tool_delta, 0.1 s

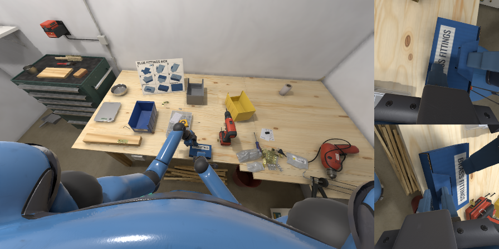R 88 827 290, 7 85 52, 12 -53 84, 21. L 62 818 376, 48 88 -5, -11 1 -99, 0. Base. Camera 1685, 0 83 56, 100 0 0

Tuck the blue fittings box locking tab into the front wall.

R500500503501500500500 L496501505499499500503 B500500500
